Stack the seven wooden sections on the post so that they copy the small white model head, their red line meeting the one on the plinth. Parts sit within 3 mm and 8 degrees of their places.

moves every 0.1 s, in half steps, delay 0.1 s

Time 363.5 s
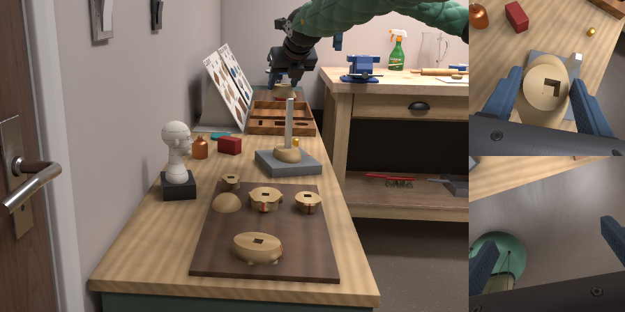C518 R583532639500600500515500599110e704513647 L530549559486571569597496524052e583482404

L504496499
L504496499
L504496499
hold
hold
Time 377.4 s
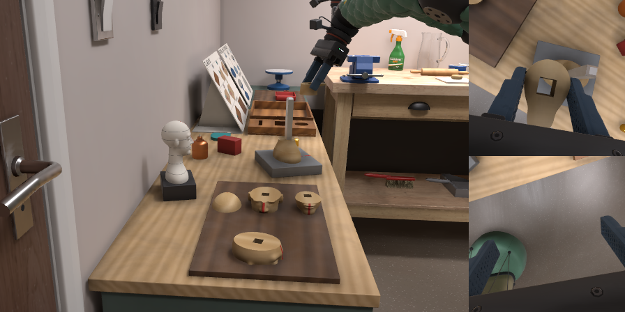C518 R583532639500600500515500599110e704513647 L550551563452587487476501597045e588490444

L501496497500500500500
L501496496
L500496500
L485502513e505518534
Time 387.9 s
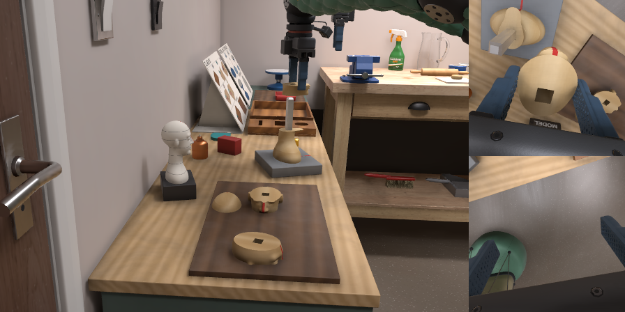C518 R583532639500600500515500599110e704513648 L540551560500600500523500403057e586490442

L507510565
L506510570500500500500e523546602
L504508558
L504502539
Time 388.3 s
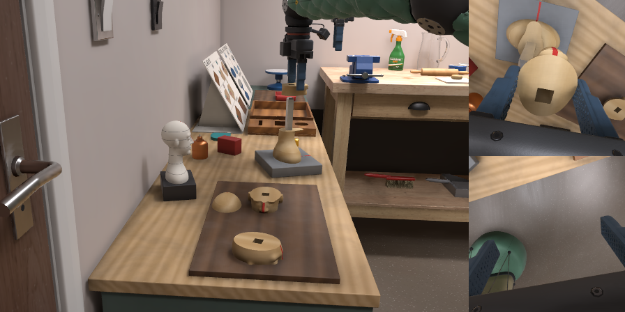C518 R583532639500600500515500599110e704513647 L541554573501600499523499403057e590496457

L501502516
L503504503500500500500
L501508496
L501514497
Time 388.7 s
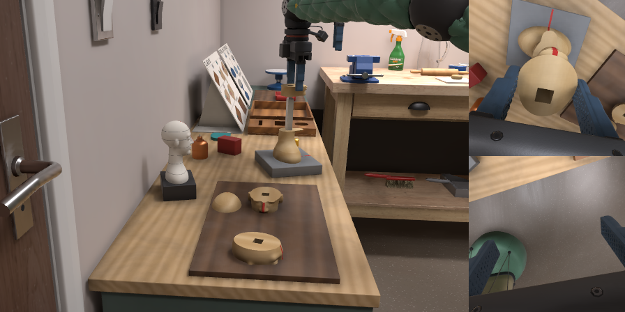C518 R583532639500600500515500599110e704513647 L541555577501600499523499403057e591498459

L501524497
L503536497
L501558497e492542520
L501574497e490548520
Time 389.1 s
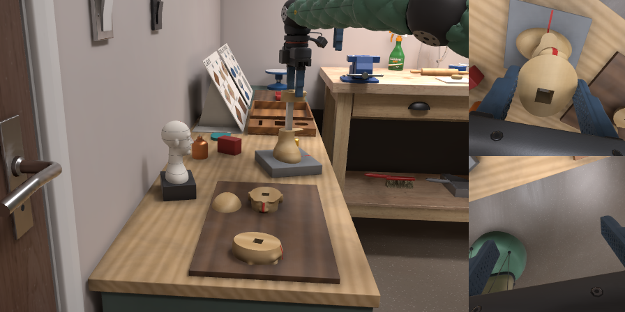C518 R583532639500600500515500599110e704513647 L542562577501600499523499403057e589501459

L502576499e492550520
L502568499
L502546499
L501528497
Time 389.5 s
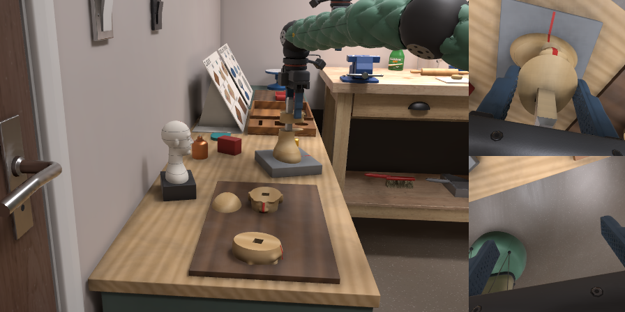C518 R583532639500600500515500599110e704513647 L541577577501600499523499403057e587507459

L501510497
L501502497500500500517
hold
hold
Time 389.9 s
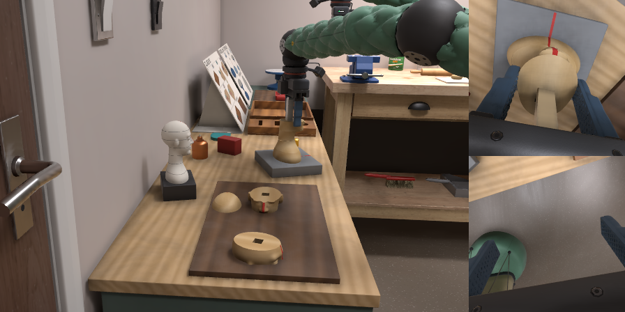C518 R583532639500600500515500599110e704513647 L541580577501600499523499403074e586509459

L503494497
hold
hold
L501496497
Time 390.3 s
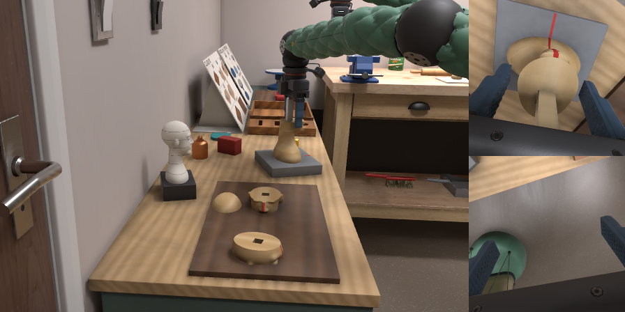C518 R583532639500600500515500599110e704513647 L542580577501600499523499403074e586508459

hold
hold
L501472497
L503442497e513496521
L503408497e523478524
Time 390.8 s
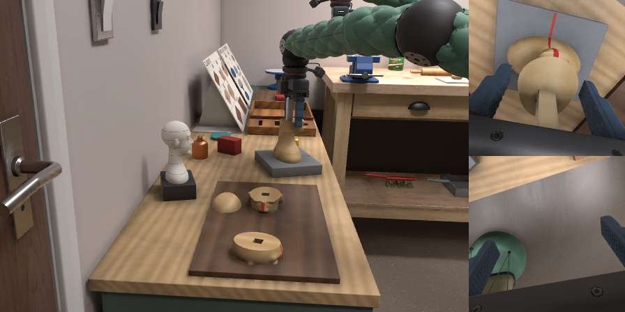C518 R583532639500600500515500599110e704513647 L541577577501600499523499403074e587506459

L502390493501502502500e524472521
L504394473500514500500e513472500
L506410449500530500503e497474472
L506466418500548500500e475486430
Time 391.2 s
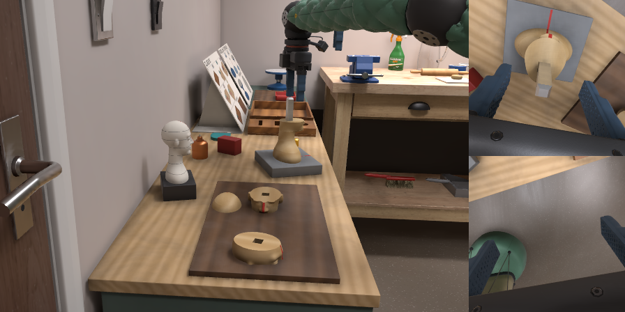C518 R583532639500600500515500599110e704513647 L542557574501600499516499401074e589496454

L508520396502562499504e458506404
L502550386499570498500e453524396
L499554384499572498500e454534399
L493554391500572500500e458540405
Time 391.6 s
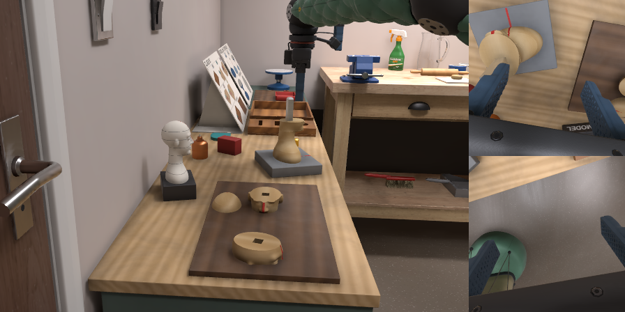C518 R583532639500600500515500599110e704513647 L542560553500600499472499404078e580496429

L487556391500572500504e463548407
L479554393499572498500e467552414
L470556392499572498500e470556417
L461554395500572500500e474558422
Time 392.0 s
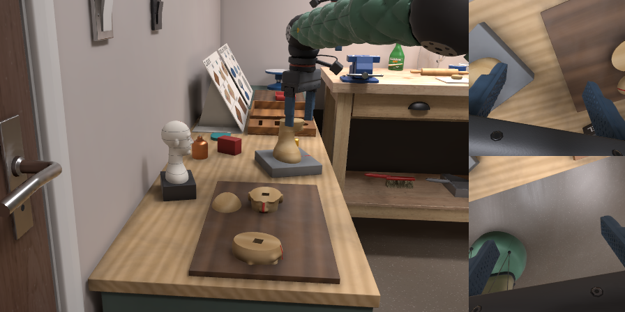C518 R583532639500600500515500599110e704513647 L538572531500600500427500431082e573503407

L456556399500572500503e478562427
L448554401500572500500e480562435
L444552407500570500500e485560442
L441556412498566501500e487560454
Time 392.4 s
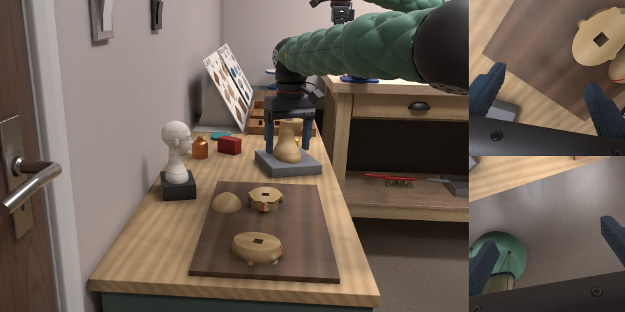C518 R583532639500600500515500599110e704513648 L528584511500600500403500476085e570514390

L445556423498558501500e489558466
L461554448500540500500e490550482
L480542471500522500500
L494524489
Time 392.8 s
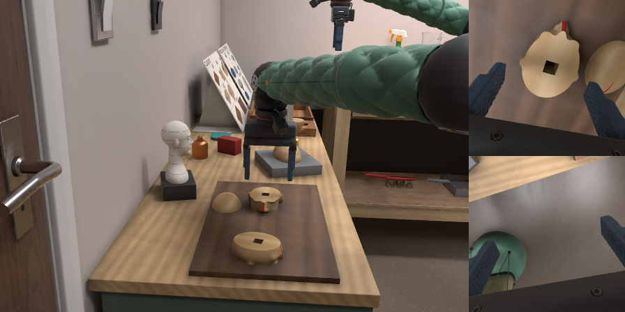C518 R583532639500600500515500599110e704513648 L518596498500600500401500511085e568522382

hold
hold
hold
L501498497
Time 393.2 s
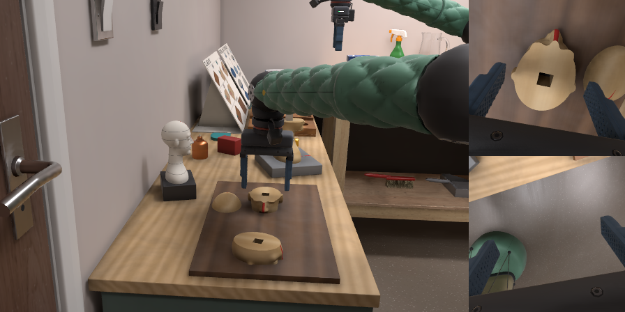C518 R583532639500600500515500599110e704513648 L517598497500600500401500513085e568523382

L501498497
L502502499500502500500
L504508505
L503520509502502499500
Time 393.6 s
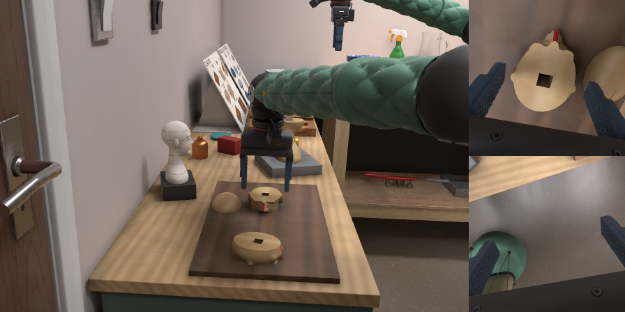C518 R583532639500600500515500599110e704513648 L517599498500600499401500514085e568524383

L504530511
L503532509
L503524508
L503514501
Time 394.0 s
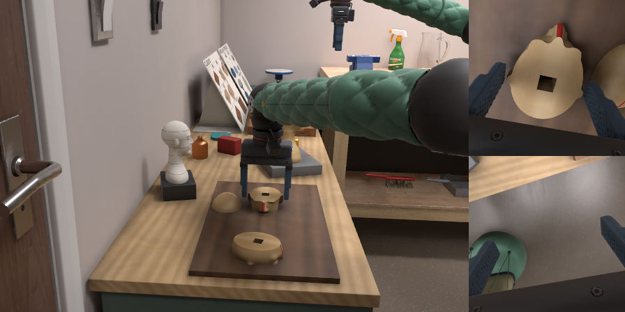C518 R583532639500600500515500599110e704513648 L517606500500600500401500514085e567528385

hold
hold
hold
L502496499500500500490
hold
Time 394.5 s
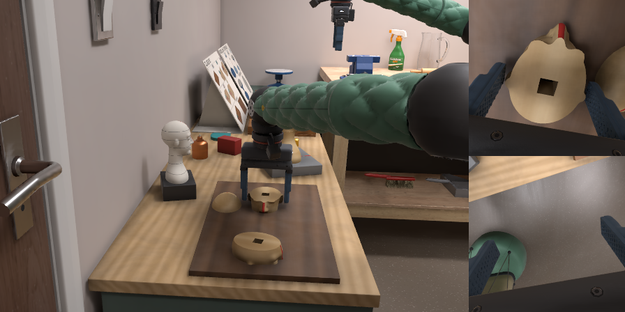C518 R583532639500600500515500599110e704513648 L517607500500600500401500514085e567528385

hold
hold
hold
L501498497501500502495
hold
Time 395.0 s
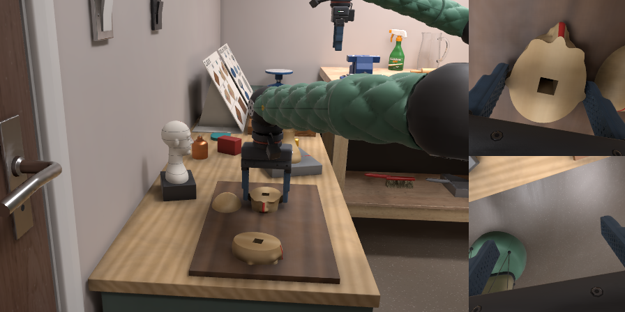C518 R583532639500600500515500599110e704513648 L517606500500600500401500514079e567528385

hold
L501476497500500500490e499492517
L502452499
L504420507500490500500
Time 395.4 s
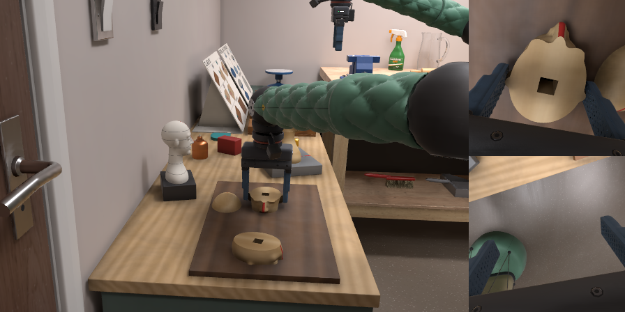C518 R582532639500600500515500599110e704513648 L517604500500600500401500514079e567525385

L510404518500476500500e504464530
L514408535500458500500e505458547
L518430549500442500500e504462562
L521448556500432500500e503472566
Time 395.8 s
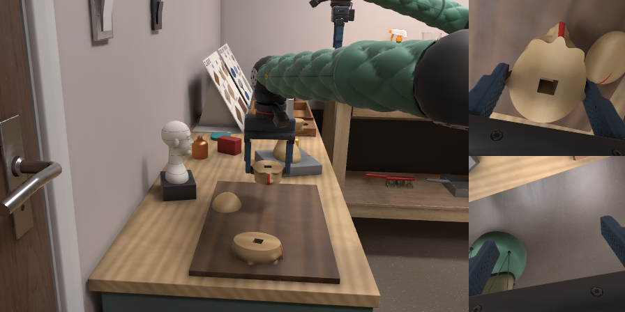C518 R583532639500600500515500599110e704513648 L519587505500600500400500493079e569516390

L521450556500430500500e506470568
L522452554500432500500
L520450554501432502500
L523452556501432502500e510476568
